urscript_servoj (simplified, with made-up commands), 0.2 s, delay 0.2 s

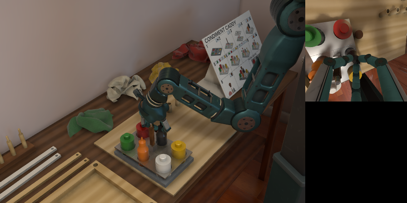R joints -63 9 116 -8 -94 159, 299 289 133, 24 -28 -93, -27 -94 21, 17, tips 0 -18 152, 13 8 151, -15 8 152. Torso joints 738. Base. Camera -532 614 887, 76 -28 -59, -37 -93 -5
servoj([-1.1040, 0.1539, 2.0311, -0.1442, -1.6412, 2.7686])
rq_move(226)
set_thumb([0.000, -0.018, 0.152])
set_index([0.013, 0.008, 0.151])
set_middle([-0.015, 0.008, 0.152])
set_torso([0.738])
set_base([0.000, 0.000, 0.0000])

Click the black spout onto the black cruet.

servoj([-1.0808, 0.1587, 2.0703, -0.1142, -1.6703, 2.7789])
rq_move(207)
set_thumb([0.000, -0.025, 0.152])
set_index([0.020, 0.011, 0.152])
set_middle([-0.021, 0.012, 0.152])
set_base([0.000, 0.000, 0.0003])
